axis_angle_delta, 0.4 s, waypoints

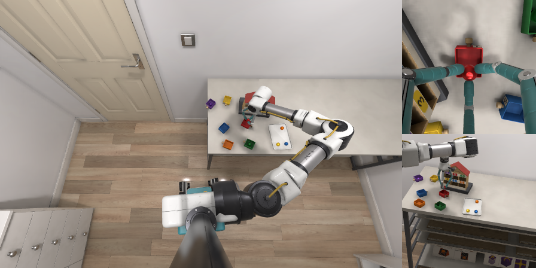R 516 -377 81, 0 0 -100, -41 91 0, 18, tips 0 -15 199, 13 8 199, -14 8 199. Base. Camera 32 -16 1151, 36 -3 -93, -9 -100 -1

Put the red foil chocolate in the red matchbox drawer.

position: 0.1 0.0 -3.3; gripper: 0.3; thumb: 0.0 0.6 -0.2; index: -0.9 -0.5 -0.3; middle: 0.8 -0.4 -0.3
base: 0.0 0.0 0.0
